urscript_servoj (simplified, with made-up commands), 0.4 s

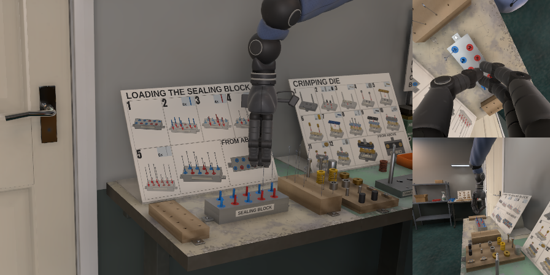R joints 121 27 -118 108 -65 26 59, 716 -68 143, -6 8 -100, -36 93 10, 0, tips 0 -7 176, 15 6 177, -15 5 177. Torso joints 569. Base. Camera 167 1181 559, 47 -84 -26, -87 -50 3
servoj([2.1049, 0.4655, -2.0561, 1.8845, -1.1366, 0.4489, 1.0306])
rq_move(255)
set_thumb([0.000, -0.007, 0.176])
set_index([0.015, 0.006, 0.177])
set_middle([-0.015, 0.005, 0.177])
set_torso([0.569])
set_base([0.000, 0.000, 0.0000])

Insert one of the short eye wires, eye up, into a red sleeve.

servoj([2.0561, 0.4761, -2.0674, 1.8846, -1.1060, 0.4110, 1.0244])
set_thumb([0.000, -0.002, 0.173])
set_index([0.015, 0.001, 0.175])
set_middle([-0.015, 0.000, 0.176])
set_base([0.000, 0.000, -0.0001])
